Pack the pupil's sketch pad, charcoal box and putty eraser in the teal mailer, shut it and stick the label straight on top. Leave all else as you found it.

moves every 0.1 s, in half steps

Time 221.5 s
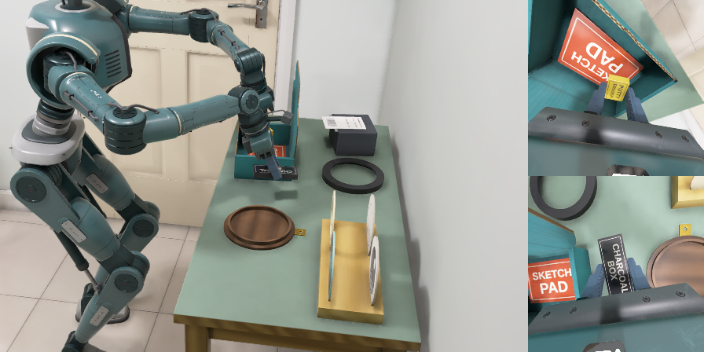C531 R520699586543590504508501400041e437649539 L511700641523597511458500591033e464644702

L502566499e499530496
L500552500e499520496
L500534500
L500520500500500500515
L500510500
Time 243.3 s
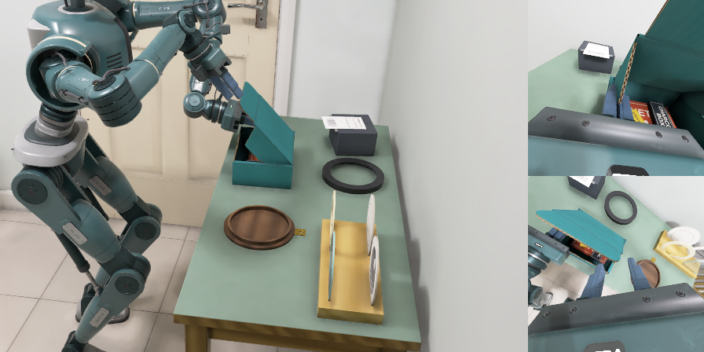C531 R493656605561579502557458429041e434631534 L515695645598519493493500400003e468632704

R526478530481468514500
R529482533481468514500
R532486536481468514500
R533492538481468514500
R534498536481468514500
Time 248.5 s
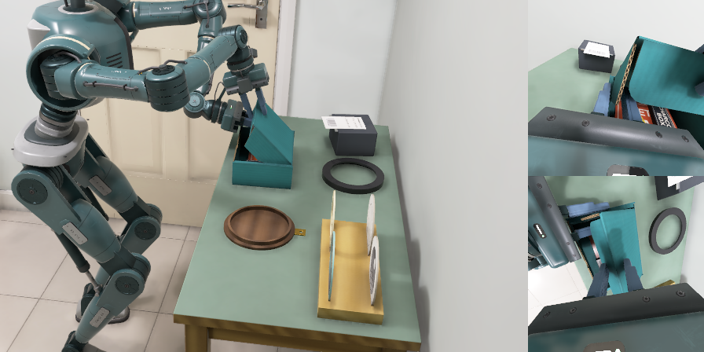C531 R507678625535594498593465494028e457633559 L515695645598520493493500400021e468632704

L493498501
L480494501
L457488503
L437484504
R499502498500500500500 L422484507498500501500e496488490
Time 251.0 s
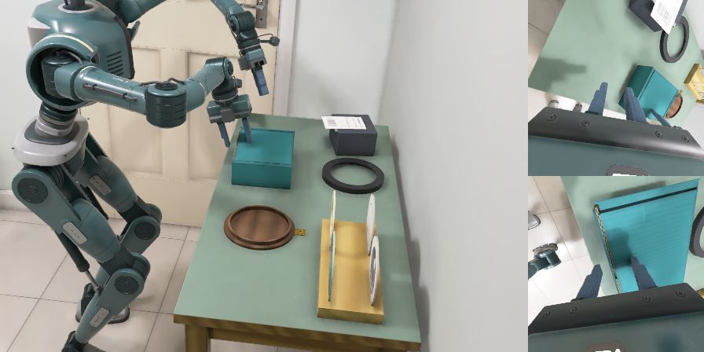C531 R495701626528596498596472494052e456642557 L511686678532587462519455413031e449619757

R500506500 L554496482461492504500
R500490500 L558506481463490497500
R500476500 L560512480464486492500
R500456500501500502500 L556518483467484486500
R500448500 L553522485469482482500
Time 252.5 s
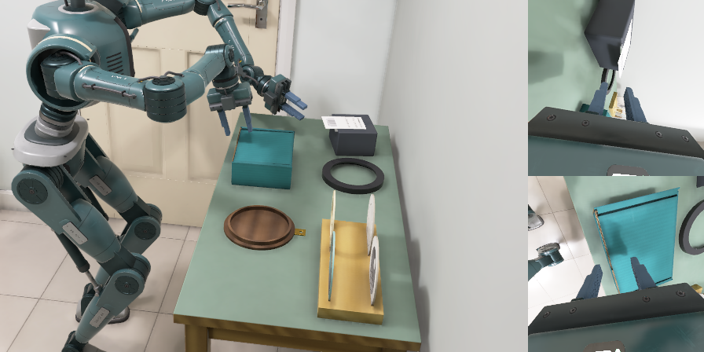C531 R495692626527596498596473493051e456638556 L540695667574523437512403479031e460636746

Re500502500 L519508491476472481500e506582495
L519508491478472484500e507580486
L518508490483474486500
L513506491486480491500
L509504495492488494500
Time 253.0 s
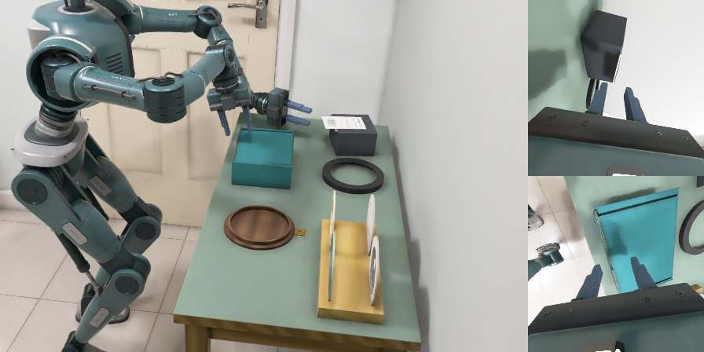C531 R495692626527596498596472493051e456639556 L545697664588503453502400498031e462653742

L504502499496494495500
L500502500499498498500
hold
hold
L502498499
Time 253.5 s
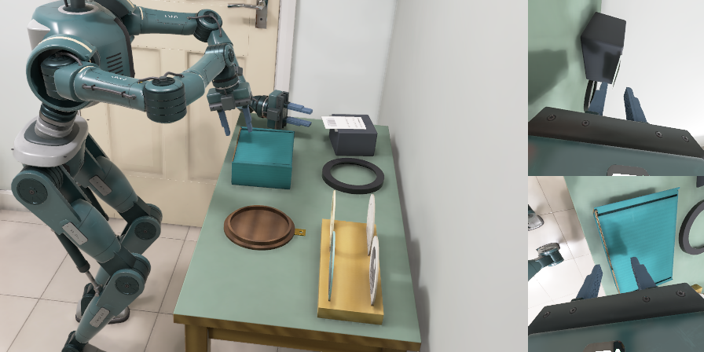C531 R495692626527596498596472493051e456639556 L545697664590500456500400500031e462655741

L512498495
L524498487500500500487
L537500481
L543500479
L540500481
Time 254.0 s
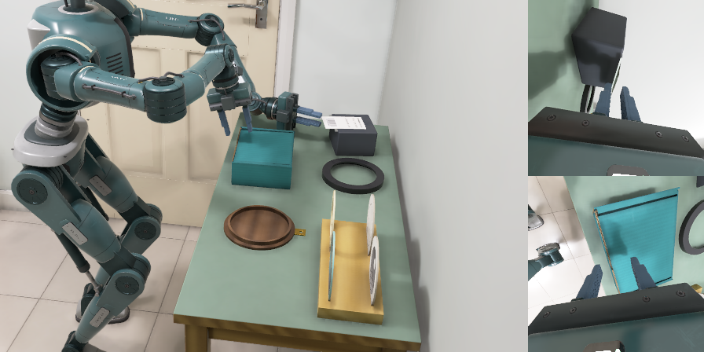C531 R495692626527596498596472493051e456639556 L553697660590500456500400500018e464656736

L531500484
L521500490
L509500495500500500483
L504500499
L504500499
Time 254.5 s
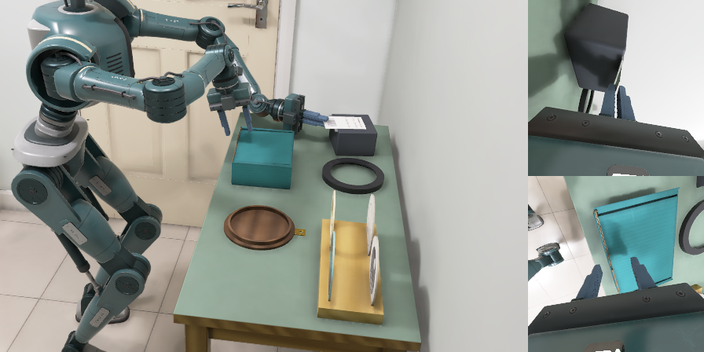C531 R495692626527596498596472493051e456639556 L557697658590500456500400500002e465658731

hold
hold
hold
hold
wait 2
R513494497500500500496 L502498499
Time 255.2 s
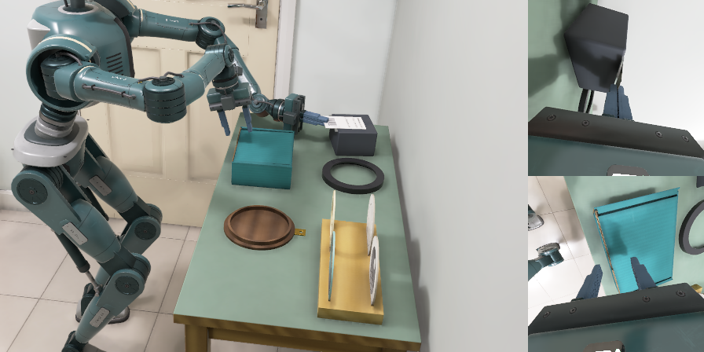C531 R495692626527596498596472493051e456639556 L557697658590500456500400500000e465658731

R529488496500500503500e504488507
R553478494500500503496 L502492499
R573470492501500504496 L502484499
R586466489500500506500 L499470498e504476505
R592466487500500506496 L496456498
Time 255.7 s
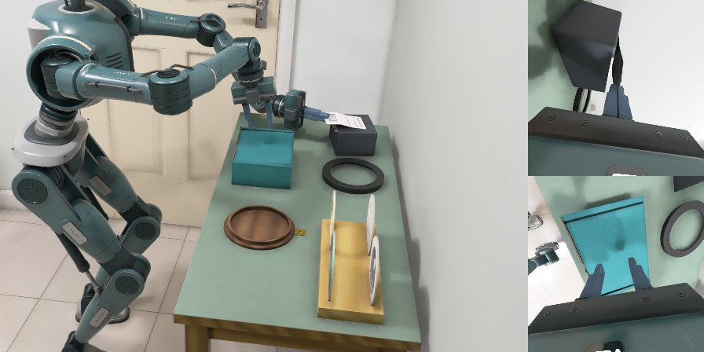C531 R512686624523597498597476493040e458636561 L557693658590500456500400500000e466655732

R589472486501500504500 L489452499
R582478487503500503496 L480458496500502500500
R563488490501500502500 L469470492499504498500
R540494494500500500496 L455478488499504498500e496478517
R519498497500500500500 L439484484500506497500
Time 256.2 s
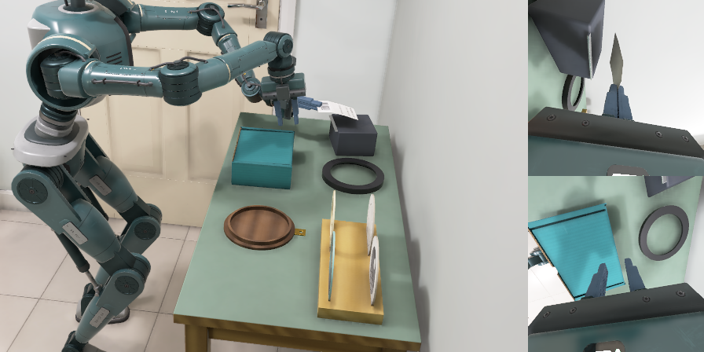C531 R528681621521598498598479493031e462635571 L549684656589499454500400500000e465648737

R507500499500500500496 L422486480502508499500
L409492478501508502500e491482526
R498500501499500498496e499500498 L404492475503506503500e493480519
Re499498498 L403496473501506504500e496484514
R500500500500500500497 L403500471501506504500e498490501
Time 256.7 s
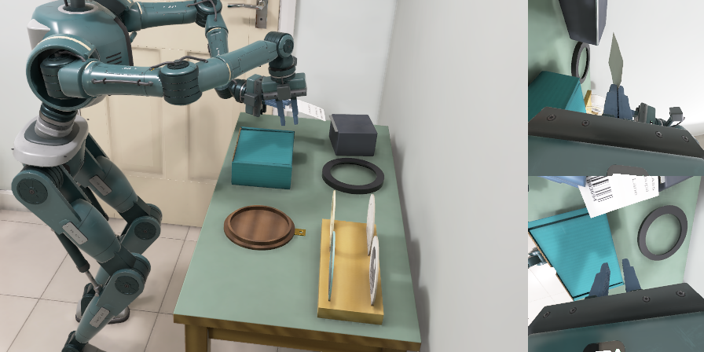C531 R528681621521598498597479493023e462635571 L528682651586502449501400499000e463643742

R500500500 L408504461501506504500
L411506450504506505500
L422508438501506504500e517506456
L433508426500506503500
L449512417497504503500
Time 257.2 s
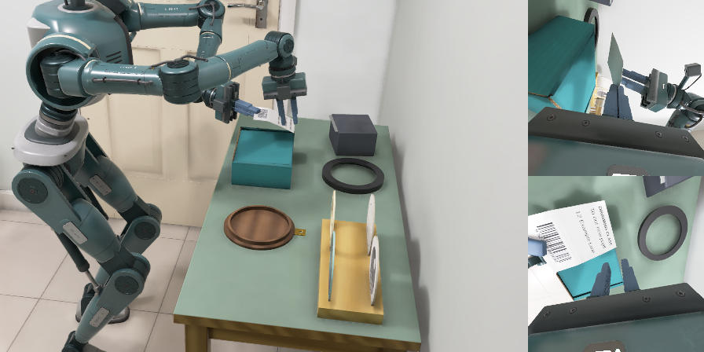C531 R528681621521598498598479493020e462634571 L504683635583505444505400498000e466644734

L464514420497502503500
L479510436497502503500e513514441
L487506458498502504500e507504459
L494504478
hold
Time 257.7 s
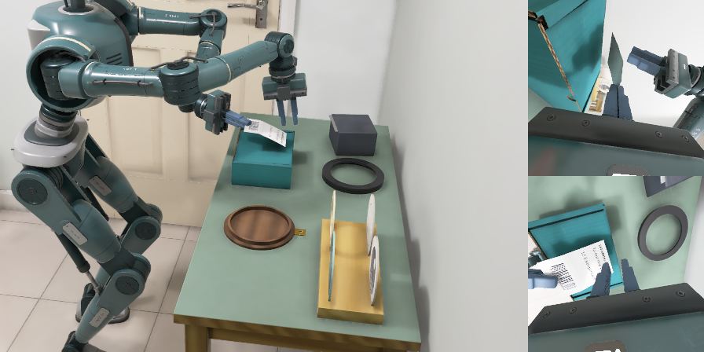C531 R528681621521598498598479493020e462635571 L500685623582507443508400499000e469648721

hold
hold
R502512499 L499510498500500503500
R502528499 L497522497501500507500
R500546500 L496534495502500511500
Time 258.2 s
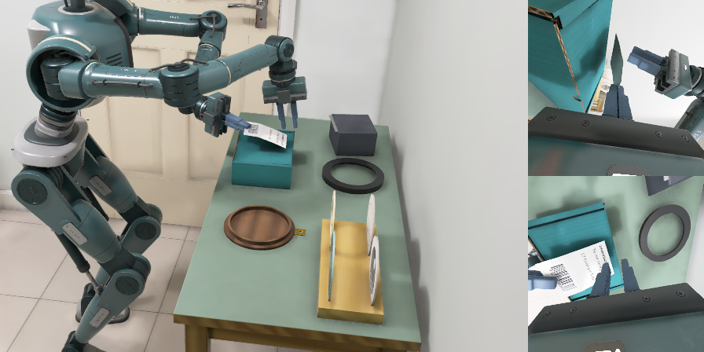C531 R529685621521598498598479493020e462636571 L500688623582509443511401499000e469649720

R499554498 L496538495502500514500
R496554498 L497532497501500510500
R494548500 L499518498500500506500
R496540501 L500508500500500503500
R497532500
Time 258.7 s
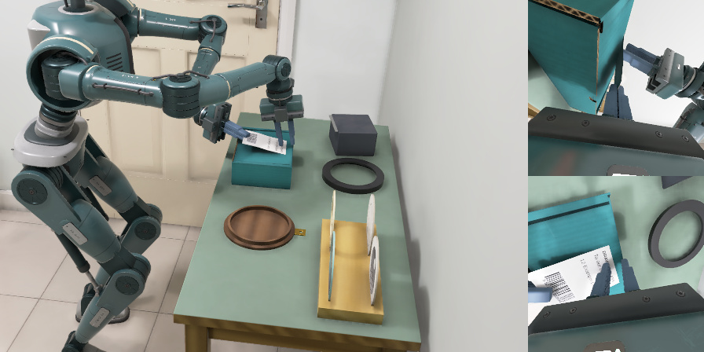C531 R528697621521598498598479493020e462642570 L499694622581515443517402499000e468653720

R499520498
hold
R502510499
hold
hold
L500500500500500500513
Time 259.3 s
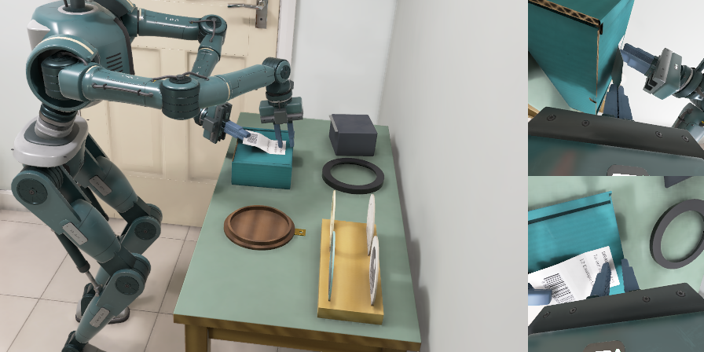C531 R527698621521598499598479493020e462643570 L500694622581515444518402499000e468653720

hold
hold
L500500500
L494500505
L484500512e499496508
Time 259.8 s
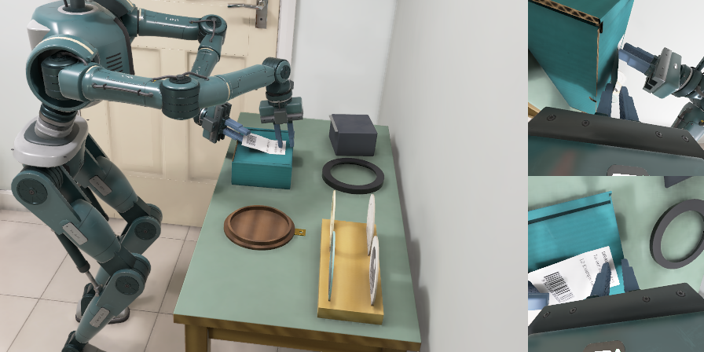C531 R527698621520598499598479493021e462643570 L499694622581515443517402499014e468653720

L466498525e499492517
R502506499 L451494535e497496524
R497498497 L449488547e495494536
R489486499 L453482559e492486552
R473480500 L467474571e487476567
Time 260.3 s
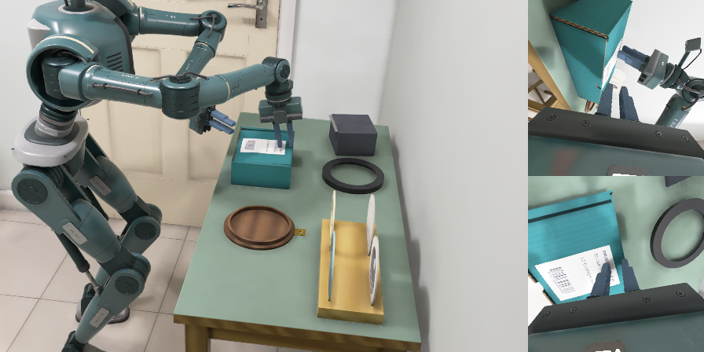C531 R526697621520598498598480493020e462642569 L488691633581516443518402499014e467651728

R457484503 L479470582e479468585
R457502503 L487472586500500500540e470466590
R469516503 L489474579500500500540e463472585
R483524502 L492482558500500500540e469480564
R493520501 L497490530500500500540e482488534
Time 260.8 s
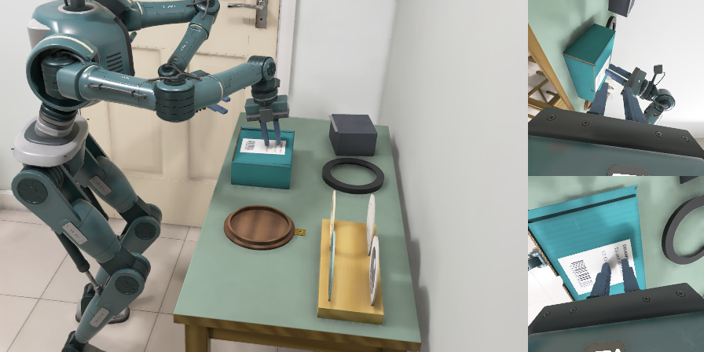C531 R518698622521598498598479493020e460642564 L484685652581516443518402498032e460643749

R499512498 L501496510500500500540
R499506498 L501500502500500500540
R494498500 L500500500500500500540
R486484499 L500500500500500500540
R472480501 L500500500500500500540
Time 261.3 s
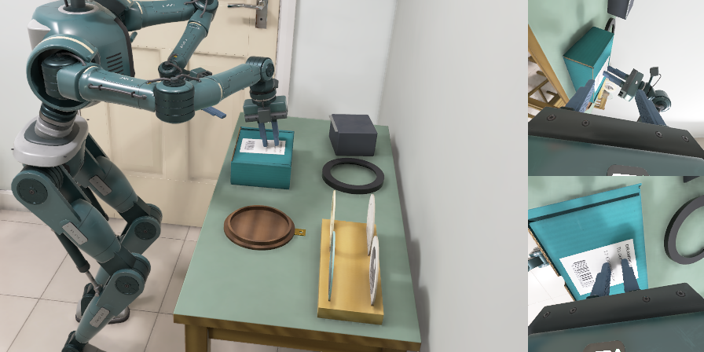C531 R516698622521598499598479493020e460642563 L484684654581516443518402498077e459643750

R457486503 L500500500500500500533
R456504504
R469518501
R484524500
R496520501
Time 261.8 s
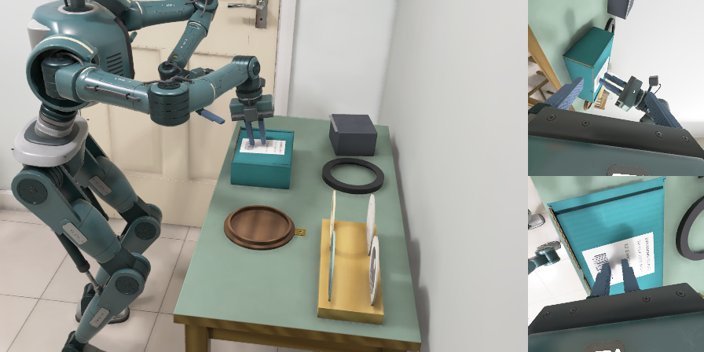C531 R508699622521598499598479493020e458642559 L483684654581516443518402498110e459643750

R500514500
hold
hold
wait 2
R500504500
R500494500
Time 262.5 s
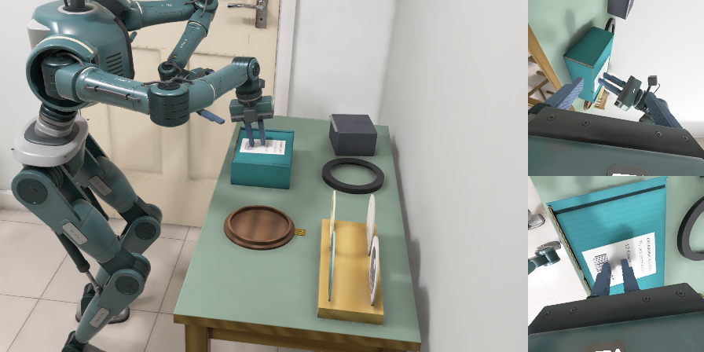C531 R508699622520598499598479493020e458642559 L483684654581516443518402498110e459643750

R497472500
R493448498
R482430489499500498500
R472426480499500498540
R462424469500500500540e474460467
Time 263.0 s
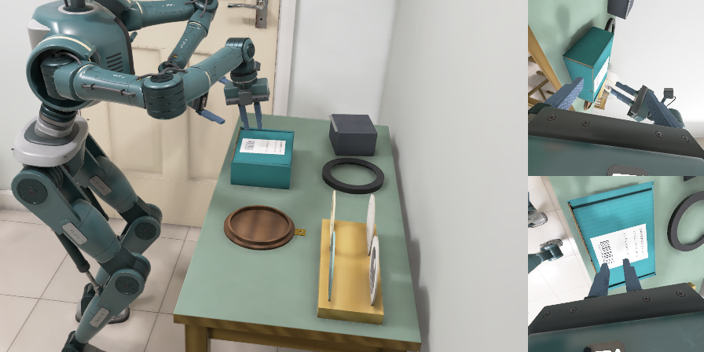C531 R503684619521598498597479493029e455636556 L483684654581516443518402499110e459643750

R456428461500500500540
R457438463500500500540
R467452471498500501540
R480470483498500501540
R489486491498500501540
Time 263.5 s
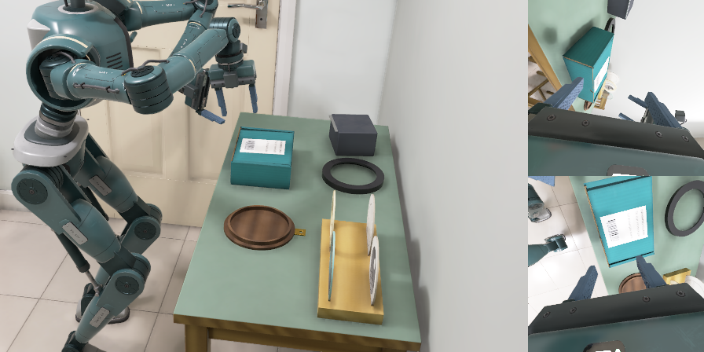C531 R495671612521598498597479493074e449630548 L484684654581516443518402498110e459643750

R497496497500500500540
hold
hold
R500502500
hold
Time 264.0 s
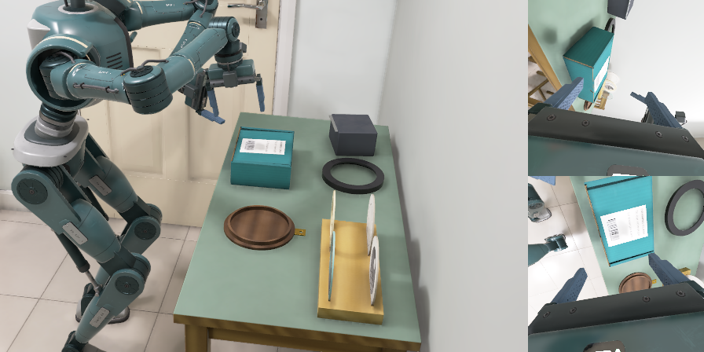C531 R495671612521598498597479493110e448630548 L484684654581516443518402498110e459643750

hold
hold
hold
hold
hold
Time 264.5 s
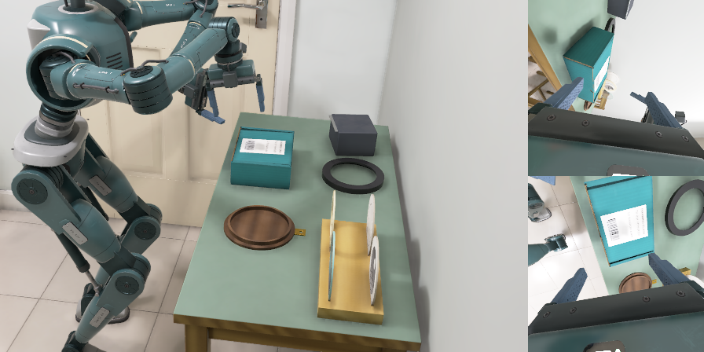C531 R495671612521598498597479493110e448630548 L483684654581516443518402498110e459643750

hold
hold
hold
hold
hold
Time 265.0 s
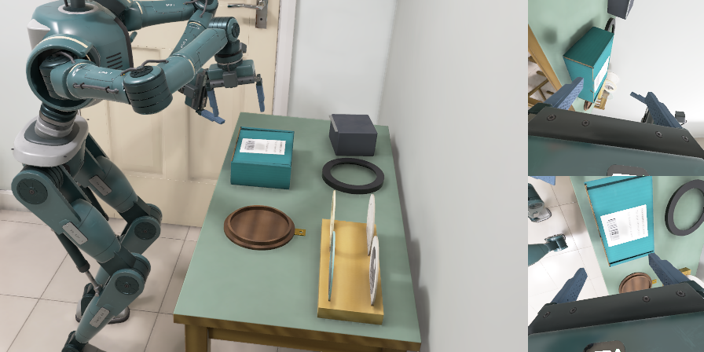C531 R495671612521598498597479493110e448630548 L483684654581516443518402498110e459643750

done
